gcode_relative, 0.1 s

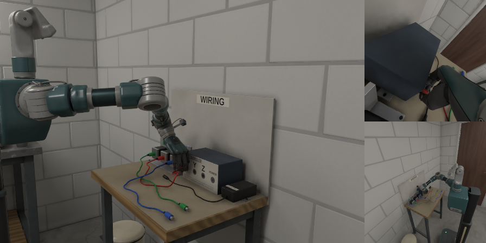R 569 -260 59, 12 -1 -99, -10 -100 0, 10, tips 14 35 123, 19 60 126, 4 60 126, -13 55 122, -28 54 109. Base. Camera -239 -1168 459, 65 74 -16, 75 -66 1

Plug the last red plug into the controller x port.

G91 G1 X3.1 Y0.4 Z0.0 A0.0 B0.0 C0.0 S0.0
